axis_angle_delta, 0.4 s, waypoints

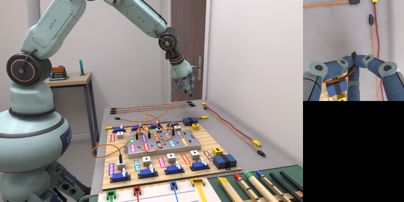R 603 0 124, 39 18 -90, 76 -62 21, 2, tips 0 -8 147, 9 5 147, -7 4 147. Base. Camera 302 -831 367, 15 94 -31, 98 -17 -4

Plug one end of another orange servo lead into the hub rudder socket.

position: -10.0 -12.9 1.7; rotation: -0.18 0.83 -0.53 14.7; gripper: 0.0; thumb: 0.0 0.0 0.0; index: -0.2 -0.1 -0.1; middle: 0.1 0.0 0.0
base: 0.0 0.0 0.0
